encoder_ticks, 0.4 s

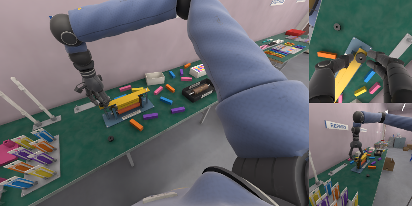R joints 111 15 -101 108 -78 17 146, 662 75 915, 0 1 -100, 80 60 0, 37, tips 0 -31 177, 15 29 178, -15 29 178. Torso joints 552. Base. Camera 133 -33 1370, 66 -26 -71, -36 -93 0
3308,2220,893,3281,1163,2240,3710,37,0,-31,177,15,29,178,-15,29,178,552,0,0,2048

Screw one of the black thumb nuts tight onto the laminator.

3336,2216,863,3283,1197,2258,3223,37,0,-31,176,15,29,178,-15,28,178,552,0,0,2048
